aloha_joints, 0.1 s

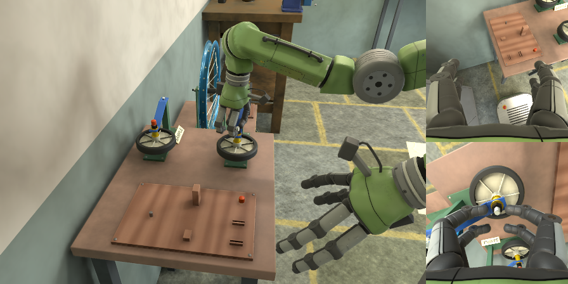R joints 9 -18 71 53 44 -126 -39, 500 -268 855, 8 -2 -100, 27 96 0, 26, tips 19 -21 130, 18 20 131, -18 19 130, -18 -19 130. L joints -14 -66 35 142 22 -77 108, 341 133 957, 69 -17 -70, -28 -96 -5, 126, tips 18 74 147, 18 -74 147, -18 -74 147, -18 74 147. Torso joints 706. Base. Camera 420 490 1333, 14 -82 -56, -99 -17 -1
[-0.239, -1.152, 0.610, 2.470, 0.379, -1.339, 1.877, 1.00, 0.018, 0.074, 0.147, 0.018, -0.074, 0.147, -0.018, -0.074, 0.147, -0.018, 0.074, 0.147, 0.159, -0.322, 1.235, 0.930, 0.766, -2.202, -0.678, 0.20, 0.019, -0.021, 0.130, 0.018, 0.020, 0.131, -0.018, 0.019, 0.130, -0.018, -0.019, 0.130, 0.706, 0.000, 0.000, 0.000]

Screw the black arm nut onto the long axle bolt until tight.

[-0.239, -1.152, 0.610, 2.469, 0.379, -1.339, 1.878, 1.00, 0.018, 0.074, 0.147, 0.018, -0.074, 0.147, -0.018, -0.074, 0.147, -0.018, 0.074, 0.147, 0.160, -0.314, 1.216, 0.947, 0.783, -2.211, -0.819, 0.21, 0.019, -0.021, 0.130, 0.018, 0.021, 0.131, -0.018, 0.020, 0.130, -0.018, -0.020, 0.130, 0.706, 0.000, 0.000, 0.000]
